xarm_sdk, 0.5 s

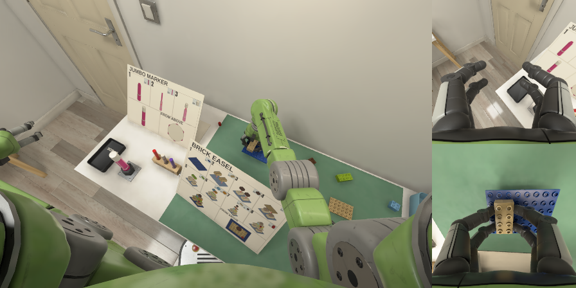R 559 -172 70, 0 0 -100, -49 -87 0, 26, tips 18 -20 146, 18 22 146, -18 21 146, -18 -21 145. L 436 621 356, 77 28 -57, 34 -94 0, 62, tips 18 39 147, 18 -39 147, -18 -39 147, -18 39 147. Base. Head 0 60. Camera 100 1 872, 50 0 -87, 0 -100 0
right.set_servo_cartesian([558.7, -172.1, 69.6, -179.8, -0.1, -29.5])
right.set_gripper_position(175)
right.move_thumb(18.1, -20.3, 145.9)
right.move_index(18.4, 21.6, 145.8)
right.move_middle(-18.4, 21.3, 145.7)
right.move_ring(-18.4, -20.7, 145.5)
left.set_servo_cartesian([435.6, 621.1, 356.1, -179.7, -55.0, 19.6])
left.set_gripper_position(416)
left.move_thumb(18.4, 39.1, 146.9)
left.move_index(18.4, -38.6, 146.9)
left.move_middle(-18.4, -38.6, 146.9)
left.move_ring(-18.4, 38.6, 146.9)
base.move(0.0, 0.0, 0.0)
head.move(0.1, 60.0)

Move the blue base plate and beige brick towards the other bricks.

right.set_servo_cartesian([560.7, -192.2, 86.0, -179.9, 0.0, -25.1])
right.set_gripper_position(71)
right.move_thumb(18.1, -0.1, 137.9)
right.move_index(18.4, -7.5, 132.8)
right.move_middle(-18.4, -6.8, 133.6)
right.move_ring(-18.4, 6.4, 133.4)
left.set_servo_cartesian([435.6, 621.1, 356.2, -179.6, -55.0, 19.6])
left.set_gripper_position(418)
left.move_thumb(18.4, 39.6, 146.5)
left.move_index(18.4, -38.8, 146.9)
left.move_middle(-18.4, -38.8, 146.9)
left.move_ring(-18.4, 38.8, 146.9)
base.move(0.1, 0.1, 0.0)
